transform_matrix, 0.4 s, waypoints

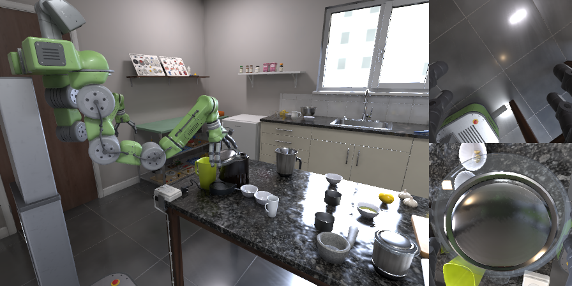R 551 -369 288, 31 -12 -94, -94 -18 -29, 126, tips 18 -77 145, 18 79 143, -18 79 143, -18 -78 144. L 498 522 274, 23 18 -96, 85 -51 11, 112, tips 18 64 147, 18 -64 146, -18 -64 146, -18 64 146. Base. Camera -192 -1018 628, 69 67 -27, 69 -72 -1
right matrix: 0.137 -0.940 0.314 0.551 -0.976 -0.181 -0.117 -0.369 0.167 -0.290 -0.942 0.288; gripper: 0.126; thumb: 0.018 -0.077 0.145; index: 0.018 0.079 0.143; middle: -0.018 0.079 0.143; ring: -0.018 -0.078 0.144
left matrix: 0.468 0.854 0.228 0.498 0.841 -0.509 0.181 0.522 0.270 0.107 -0.957 0.274; gripper: 0.112; thumb: 0.018 0.064 0.147; index: 0.018 -0.064 0.146; middle: -0.018 -0.064 0.146; ring: -0.018 0.064 0.146
base: 0.000 0.000 0.000

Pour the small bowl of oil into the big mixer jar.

right matrix: 0.133 -0.935 0.329 0.536 -0.975 -0.183 -0.125 -0.361 0.177 -0.304 -0.936 0.301; thumb: 0.017 -0.044 0.152; index: 0.019 0.039 0.151; middle: -0.017 0.039 0.151; ring: -0.017 -0.037 0.152
left matrix: 0.463 0.853 0.242 0.485 0.844 -0.507 0.175 0.531 0.272 0.123 -0.954 0.278
base: 0.025 0.101 -0.239
